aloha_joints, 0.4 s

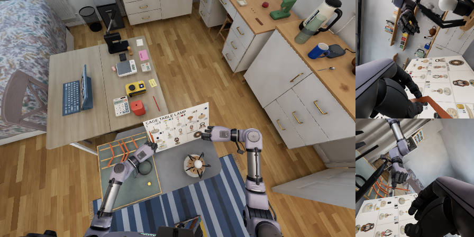R joints 0 14 106 81 -88 -93, 406 -131 289, 26 51 -82, -21 86 47, 15, tips 15 32 124, 22 62 125, 5 62 126, -11 40 66, -27 38 59. L joints -30 10 109 89 -33 -117, 349 163 193, 69 -14 -70, -36 78 -52, 0, tips 14 -38 124, 21 -57 125, 5 -45 62, -12 -43 56, -28 -40 51. Torso joints 639. Base. Head 5 69. Camera 216 5 1006, 36 3 -93, 9 -100 0
[-0.518, 0.174, 1.906, 1.545, -0.576, -2.050, 0.00, 0.014, -0.038, 0.124, 0.021, -0.057, 0.125, 0.005, -0.045, 0.062, -0.012, -0.043, 0.056, -0.028, -0.040, 0.051, -0.001, 0.252, 1.847, 1.419, -1.531, -1.626, 0.15, 0.015, 0.032, 0.124, 0.022, 0.062, 0.125, 0.005, 0.062, 0.126, -0.011, 0.040, 0.066, -0.027, 0.038, 0.059, 0.639, 0.000, 0.000, 0.000, 0.089, 1.199]

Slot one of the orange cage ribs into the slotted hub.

[-0.273, 0.096, 1.741, 1.629, -1.063, -2.294, 0.00, 0.018, -0.050, 0.120, 0.020, -0.044, 0.120, 0.005, -0.045, 0.062, -0.012, -0.043, 0.056, -0.027, -0.040, 0.051, 0.069, 0.101, 1.706, 1.532, -1.693, -2.105, 0.15, 0.015, 0.032, 0.124, 0.022, 0.062, 0.125, 0.005, 0.062, 0.126, -0.011, 0.040, 0.066, -0.027, 0.038, 0.059, 0.639, 0.000, 0.000, 0.000, 0.089, 1.199]
